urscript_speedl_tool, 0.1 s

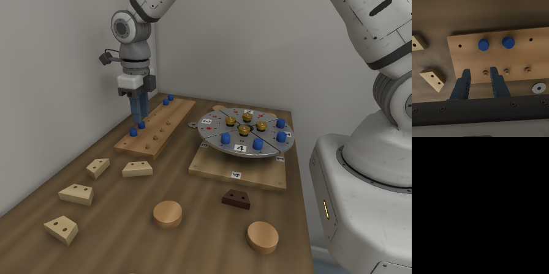R -163 294 601, 1 100 0, 24 0 97, 32. Base. Camera 388, 3 51 86, 100 -6 0

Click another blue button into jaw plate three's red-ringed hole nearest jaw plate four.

speedl(in_tool([0.088, 0.021, 0.079, 0.00, 0.00, 0.00]), a=5)
rq_move(180)
set_base([0.000, 0.000, 0.00])
